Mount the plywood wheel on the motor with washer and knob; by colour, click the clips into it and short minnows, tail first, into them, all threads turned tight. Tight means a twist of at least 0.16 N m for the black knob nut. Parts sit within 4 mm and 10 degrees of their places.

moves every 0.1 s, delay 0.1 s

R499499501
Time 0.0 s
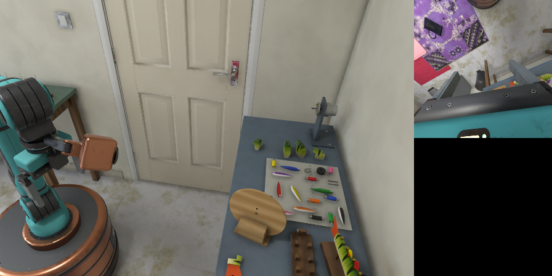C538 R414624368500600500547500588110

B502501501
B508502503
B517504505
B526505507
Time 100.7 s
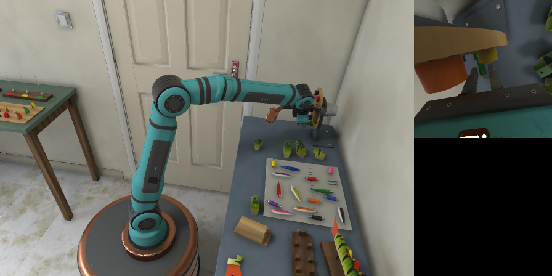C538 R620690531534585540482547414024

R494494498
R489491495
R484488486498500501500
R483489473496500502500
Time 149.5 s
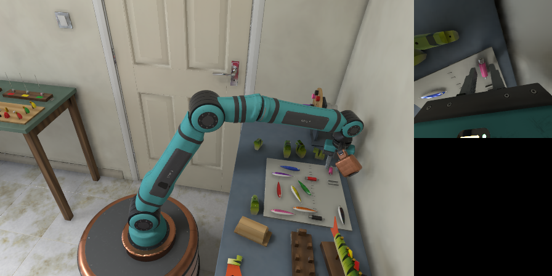C538 R637709472500600500592500462029

hold
hold
hold
R499498500500500500471
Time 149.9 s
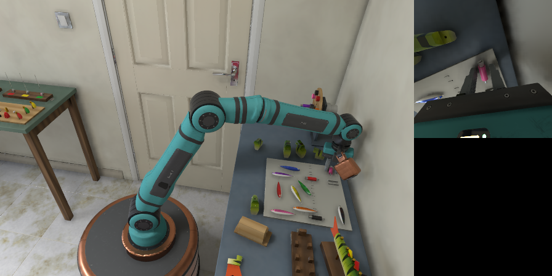C538 R637711471500600500592500462029

hold
hold
R499499499
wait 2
R499492500
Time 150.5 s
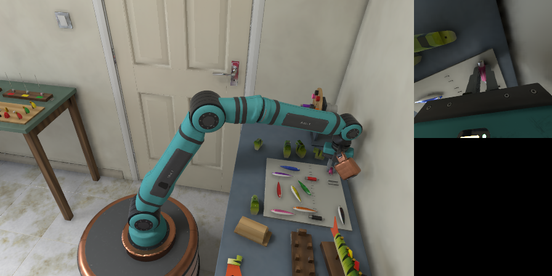C538 R637711471500600500592500462013

R498484501500499500500
R492473506500496500500
R484465513500491500500
R472461525500483501500
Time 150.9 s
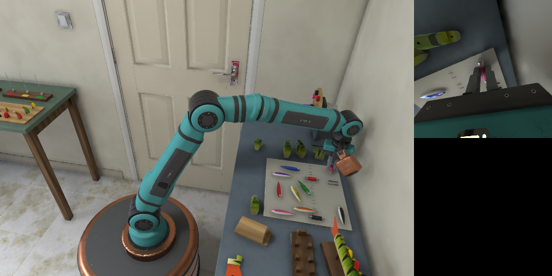C538 R636706473500600500593500464013

R461461535500475501500
R452461544500470502500
R447460549500466502500
R445460551501465502500
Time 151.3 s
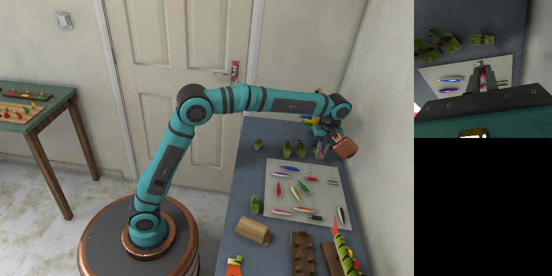C538 R623694484499600499600501491013

R445459551501464501500
R446459552501463501500
R451460555501461501500
R464464560501460501500
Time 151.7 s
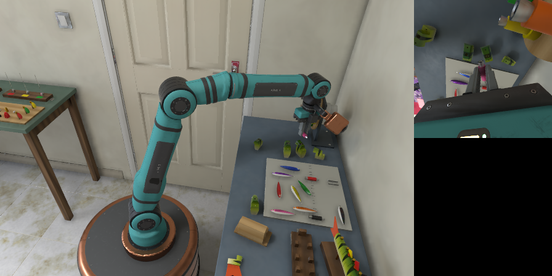C538 R606681502498600498595503532013

R481469565501459501500
R502476570501459500500
R519481574501460500500
R530485576502461500500
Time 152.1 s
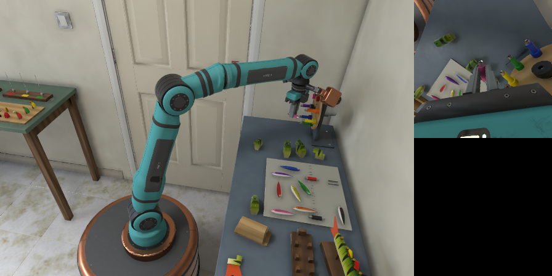C538 R600671523498600497569503572013

R534487574502463499500
R535489566502467499500
R534490555502472498500
R531492538502480498500
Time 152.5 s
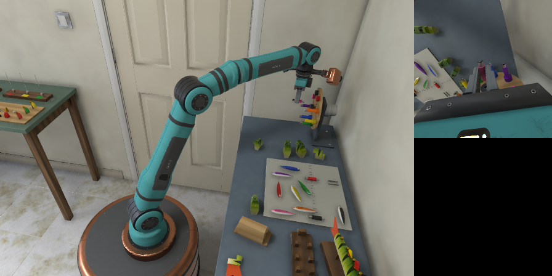C538 R611667547499600498534502594013

R527495522501488499500
R517497509501494499500
hold
R502498500
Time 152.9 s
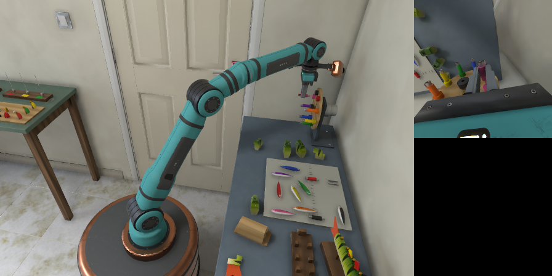C538 R620666555500600499520501598013

hold
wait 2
R500499499
R503498498
R505499498
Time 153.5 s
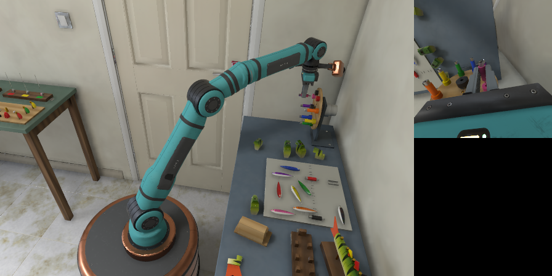C538 R620666555501600499520501598013

R506498498
R506499498
R506499498
R506499498
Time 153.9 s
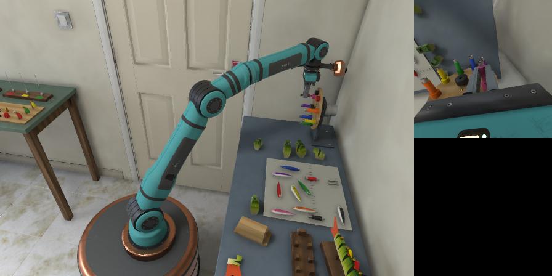C538 R622666555501600499520501598013

R506498498
R506498498
R506498497
hold
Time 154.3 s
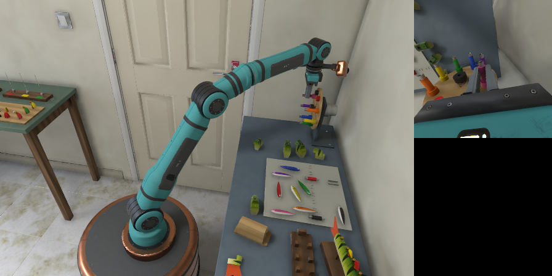C538 R625666554501600499520501598013

R502498498
R499499499
R497499500
R496499500
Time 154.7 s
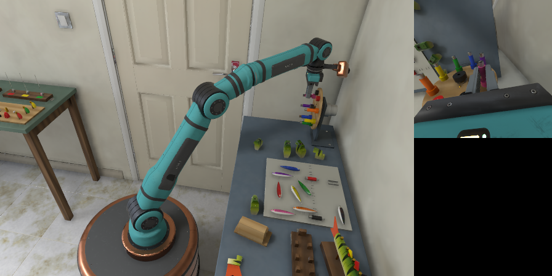C538 R625666554500600499520501598013

hold
R497498499
hold
hold
R499498499500500500511
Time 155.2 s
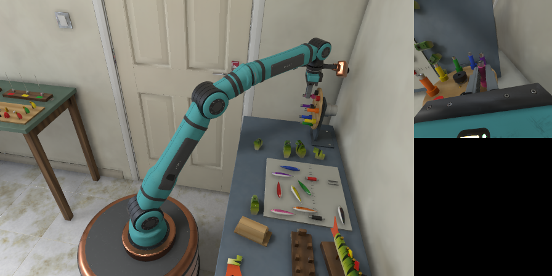C538 R625666554501600499520501598013

hold
hold
hold
R495494500
R490489500500499499500
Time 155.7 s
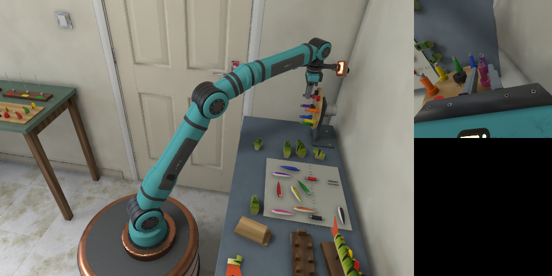C538 R625666554501600499520501598024

R479484499502494495500
R470482495504488490500
R464488487505482485500
R462496478505478480500
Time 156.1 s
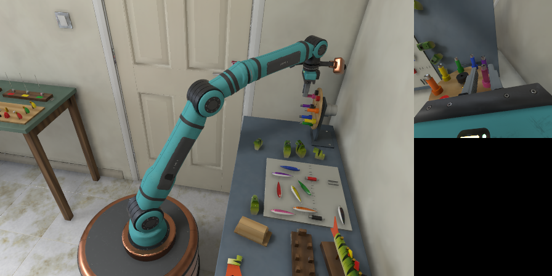C538 R620663554505600501514499599024

R467506465504479480500
R473515450502484483500
R483522437500492490500
R492527428499500496500
